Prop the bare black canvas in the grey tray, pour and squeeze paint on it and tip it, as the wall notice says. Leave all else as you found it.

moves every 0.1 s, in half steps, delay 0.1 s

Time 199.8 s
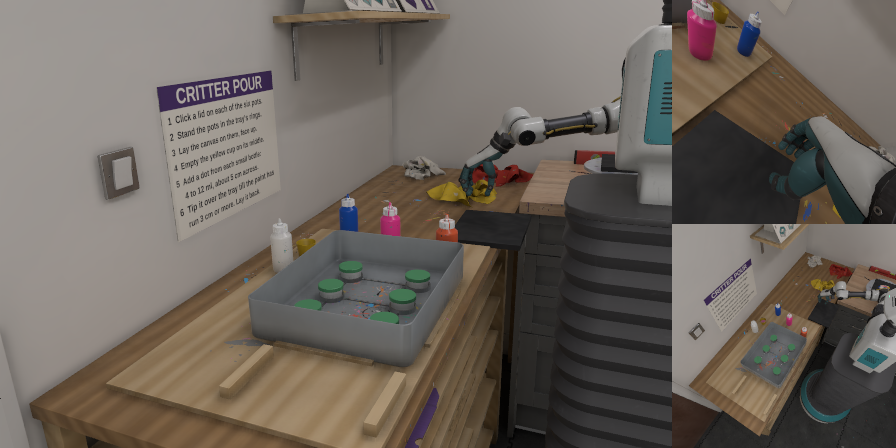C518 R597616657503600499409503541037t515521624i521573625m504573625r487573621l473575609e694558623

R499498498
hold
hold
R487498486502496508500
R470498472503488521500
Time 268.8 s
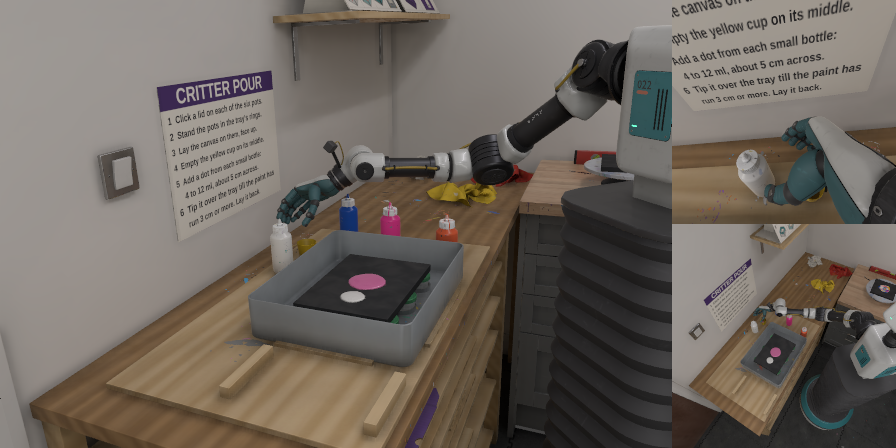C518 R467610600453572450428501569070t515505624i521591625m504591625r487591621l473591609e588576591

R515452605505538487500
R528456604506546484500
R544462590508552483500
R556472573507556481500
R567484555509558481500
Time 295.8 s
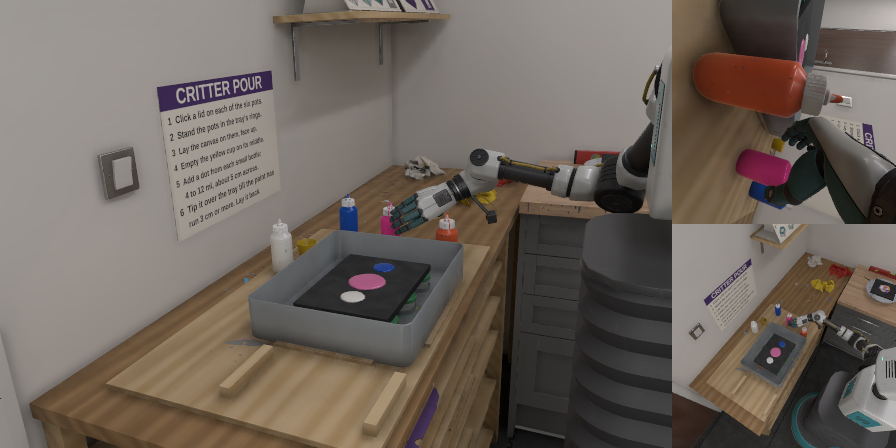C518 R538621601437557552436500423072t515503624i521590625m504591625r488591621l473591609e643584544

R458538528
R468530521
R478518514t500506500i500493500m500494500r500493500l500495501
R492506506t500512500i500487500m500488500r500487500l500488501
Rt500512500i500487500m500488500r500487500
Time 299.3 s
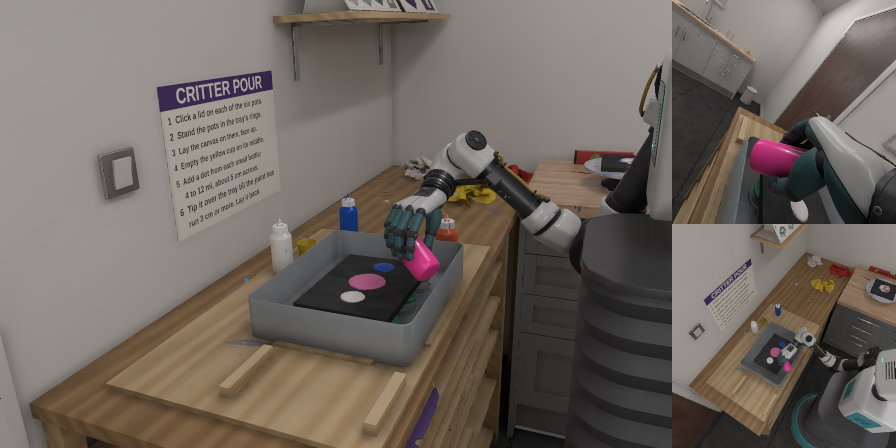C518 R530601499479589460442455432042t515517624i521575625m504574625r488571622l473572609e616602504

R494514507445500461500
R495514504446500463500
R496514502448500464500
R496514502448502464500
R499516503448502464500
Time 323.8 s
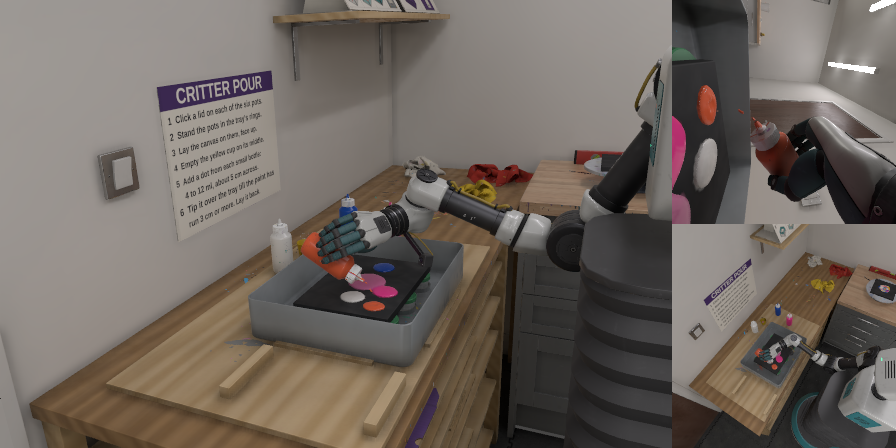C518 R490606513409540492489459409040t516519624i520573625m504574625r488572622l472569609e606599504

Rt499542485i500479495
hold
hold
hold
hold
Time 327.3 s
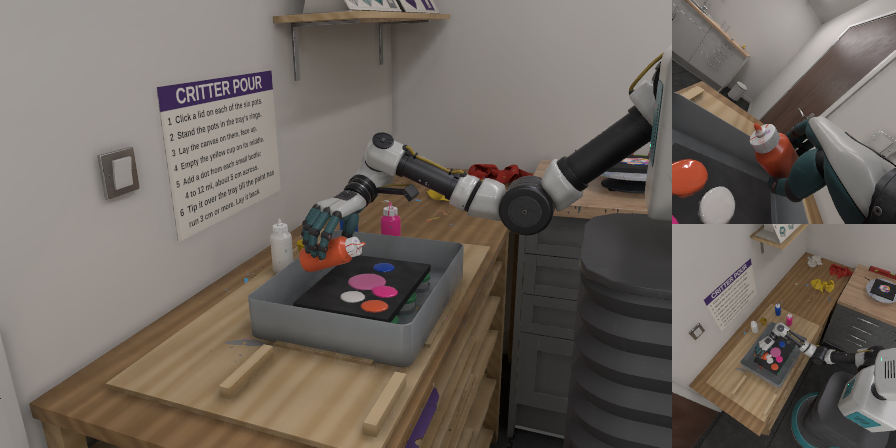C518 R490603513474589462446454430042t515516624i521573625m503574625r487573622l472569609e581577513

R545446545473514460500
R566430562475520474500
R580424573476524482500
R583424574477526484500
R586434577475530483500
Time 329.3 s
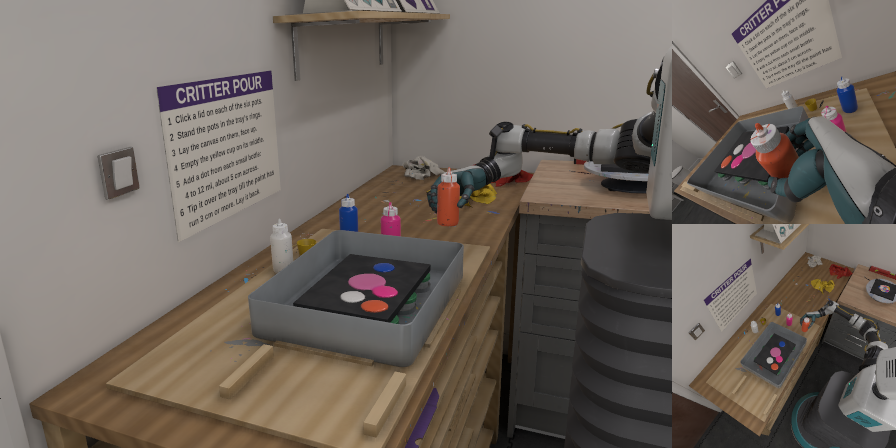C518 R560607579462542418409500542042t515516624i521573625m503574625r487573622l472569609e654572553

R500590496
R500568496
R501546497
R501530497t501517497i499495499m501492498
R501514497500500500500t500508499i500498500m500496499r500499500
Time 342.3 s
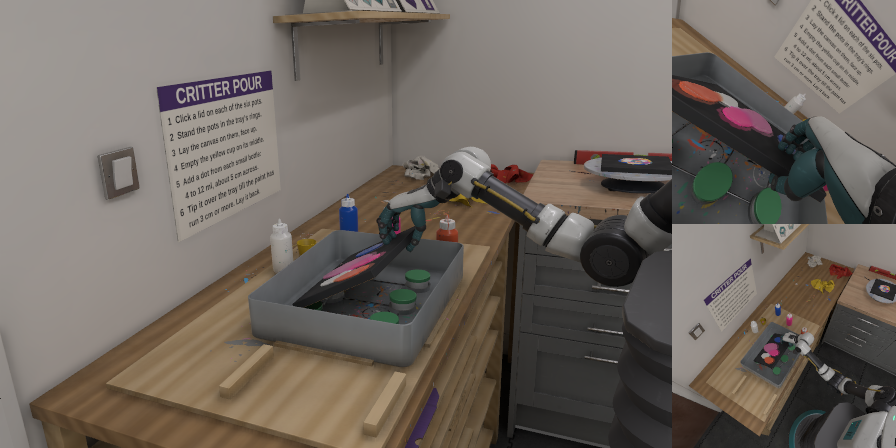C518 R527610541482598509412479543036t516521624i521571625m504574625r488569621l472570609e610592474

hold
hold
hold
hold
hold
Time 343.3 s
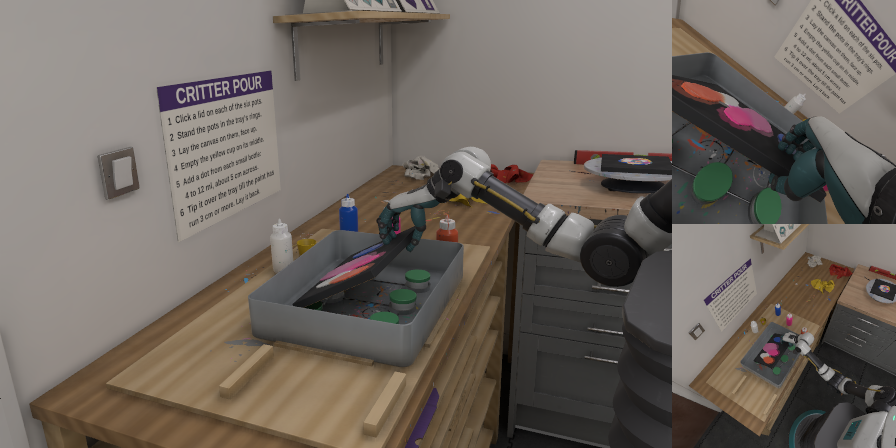C518 R527610541482598509412480543036t516521624i521571625m504573625r488569621l472570609e610592474

hold
R510514493503498507500
R519530489508498518500
R525544487511500524500
R522544486512500525500
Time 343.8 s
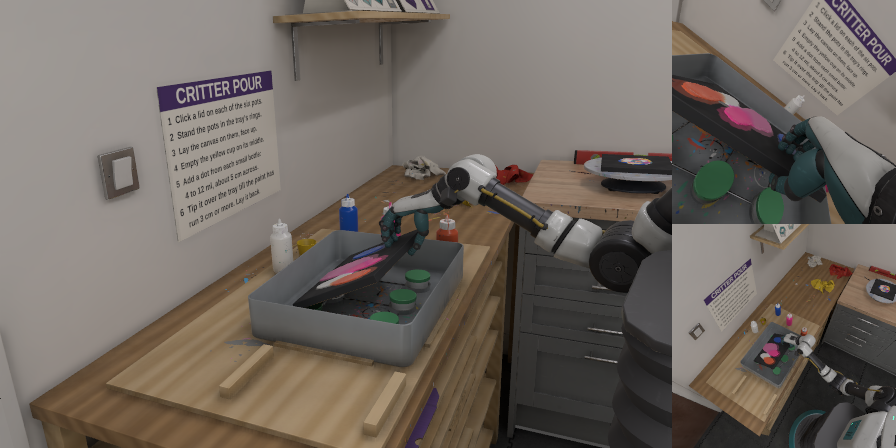C518 R528613541475596512413472541036t516521624i521571625m504573625r488568621l472570609e615596472

R518546487512500525500
R513546490512500525500
R506544495510500522500
R501538497508500518500
R496530500507500515500
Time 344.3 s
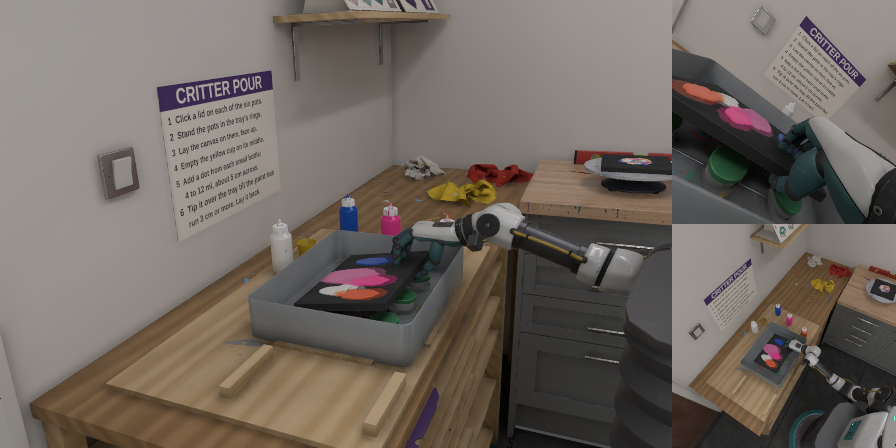C518 R531625539450583524425445536036t516520624i521571625m504573625r488568621l472570609e631603464

R494526501507500515500t499511498i500493499m500495499
R492520502505500511500t500504500i500498500m500498500r500499500
R495514503503500505500t500499500i500501500m500501500r500501500l500501500
R494506501t501497500i500504500m500504500r500503500l500504500
R492500502t501496500i500506500m500506500r500506500l500506500
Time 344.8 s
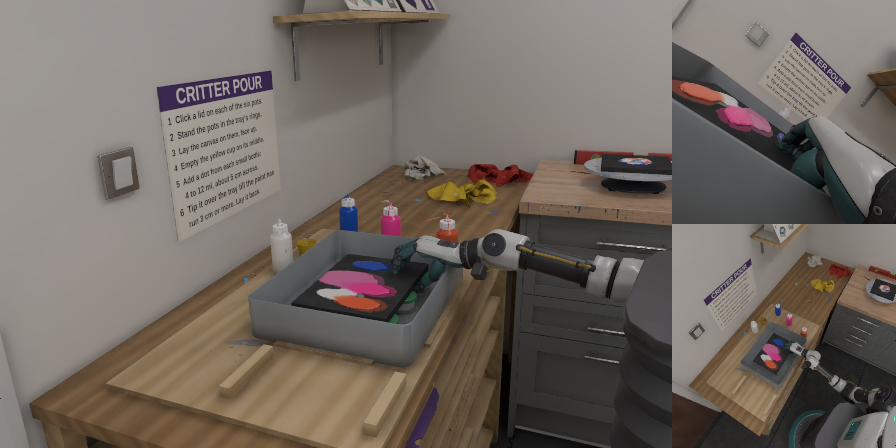C518 R530630540441575528432434532039t515518624i521571625m504573624r488569621l472570609e632603464

R492498502t500490500i500513500m500512500r500516500l500516500
R492496502498500496500i500514500m500508500r500515500
Rt500492500i500508500r500510500
Rt500498500i500501500
Rt500501500
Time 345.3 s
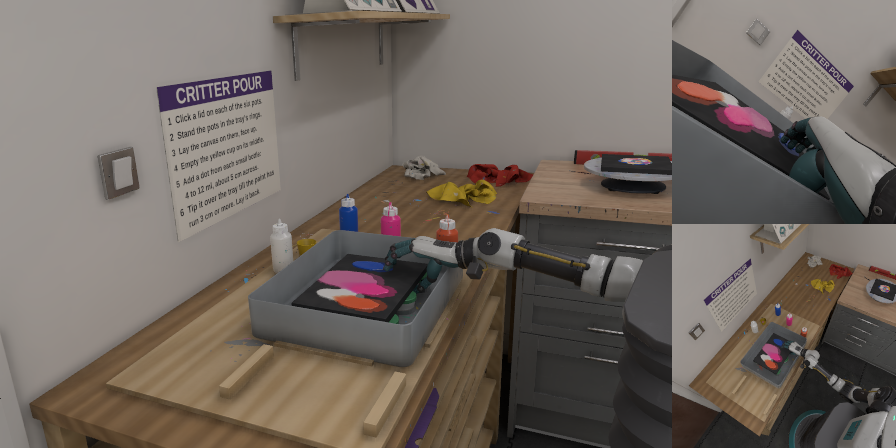C518 R529630540442577527431436533061t515509624i521586625m504584625r488585621l472586609e630603464

hold
hold
hold
hold
hold
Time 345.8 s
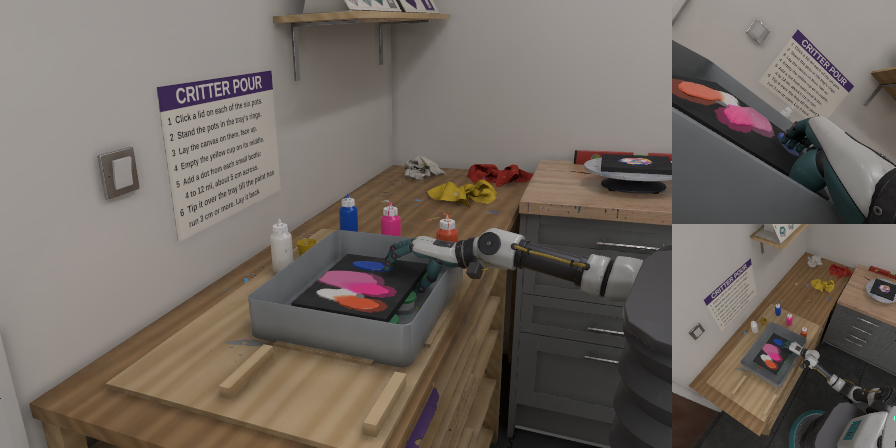C518 R529630540442577527431436533060t515509624i521584625m504584625r488585621l472587609e630603464

hold
R508494494497500493500
R517490490493500485500
R518482487492500484500
R517476490494500487500
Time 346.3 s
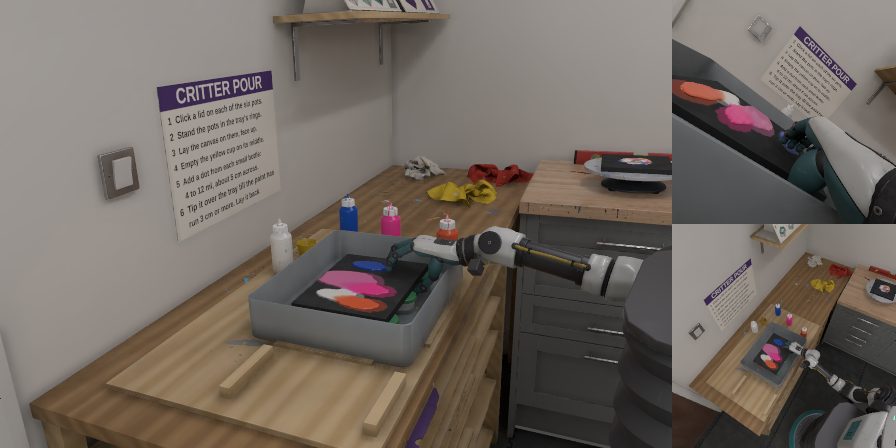C518 R530630540446580526428440535060t515509624i521584625m504584625r488585621l472587609e631603464

R512464492497500493500
R510452493
R508434494501500502500
R512422492503500505500t500494500i500505500m500506500r500505500l500505499
R532412483t500483500i500517500m500517500r500514500l500514495
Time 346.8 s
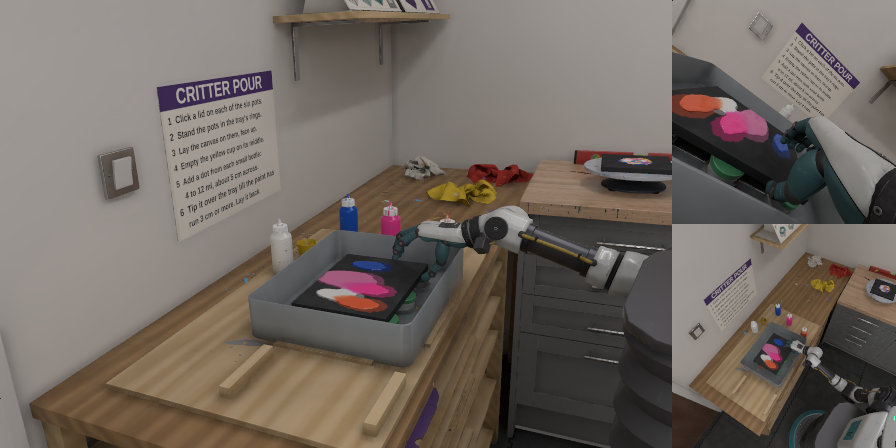C518 R534620538450584524425445536060t515509624i521584625m504584625r488585621l472587609e633603464

R555408471t500479499i500520500m500521501r500521500l500517493
R575404461501500502500
R581408461i500507499r500508500
R568426467r500502500
R547446474
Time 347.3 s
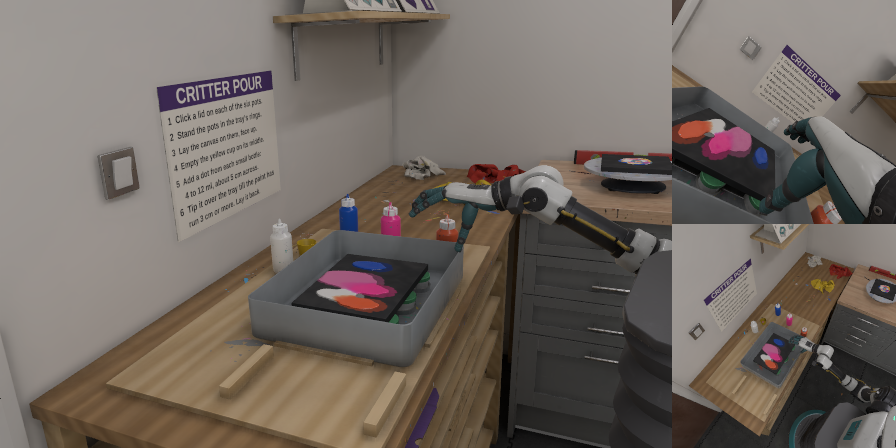C518 R548598532448582525426443536096t515488623i521605624m504606626r488606622l472604602e649603467

R524472485
R506488493
hold
hold
hold
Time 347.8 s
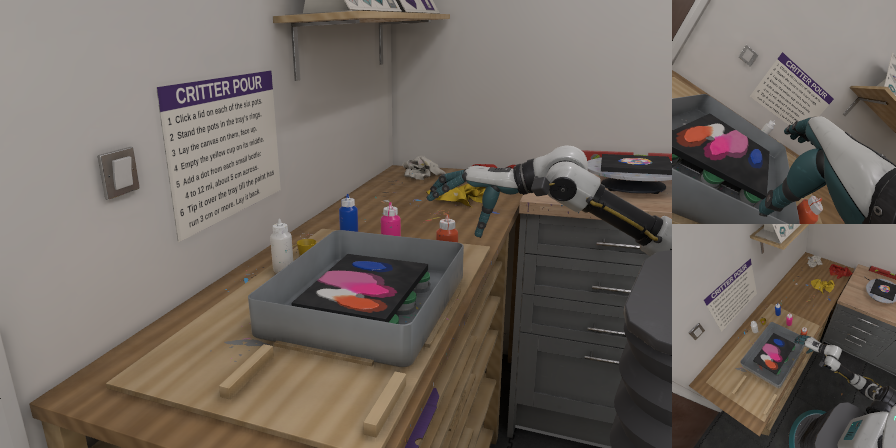C518 R554591528448582525426443536096t515488623i521606624m504606626r488607622l472605602e658600471

hold
hold
hold
hold
R497500499
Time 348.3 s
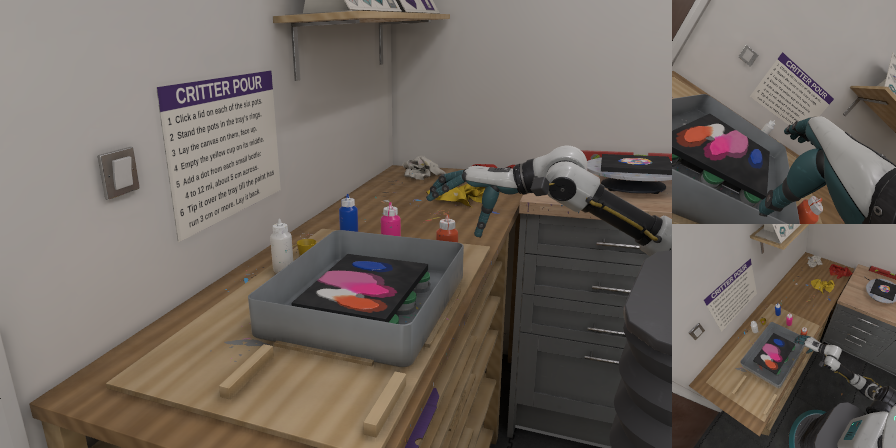C518 R554591529448582525426443536096t515488623i521606624m504606626r488607622l472605602e658600471

hold
hold
hold
hold
hold
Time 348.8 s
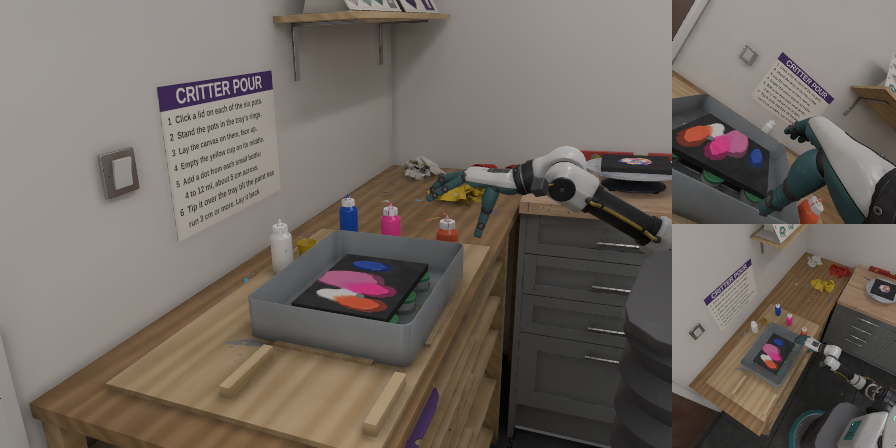C518 R554591529448582525426443536096t515488623i521606624m504606626r488607622l472605602e658600471

hold
hold
hold
hold
hold
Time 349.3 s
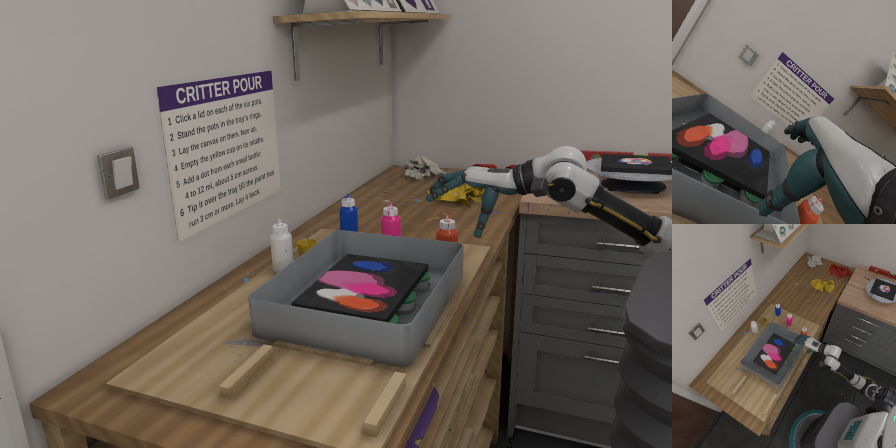C518 R554591529448582525426443536096t515488623i521606624m504606626r488607622l472605602e658600471

hold
hold
hold
hold
hold
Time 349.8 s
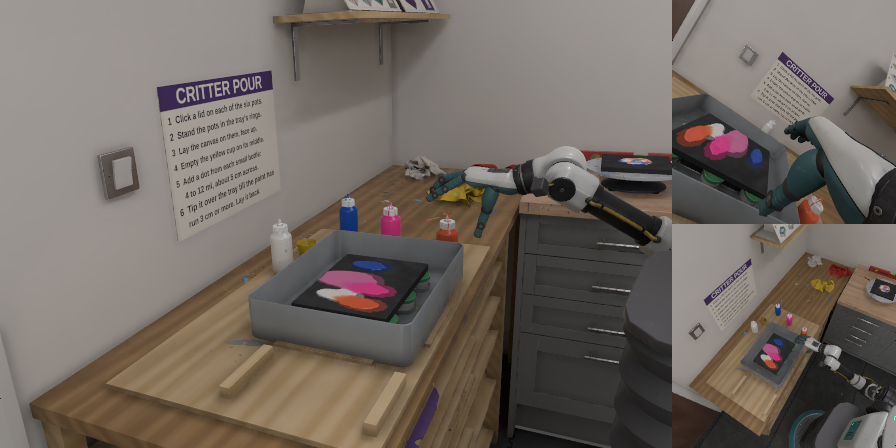C518 R554591529448582525426443536096t515488623i521606624m504606626r488607622l472605602e658600471

done
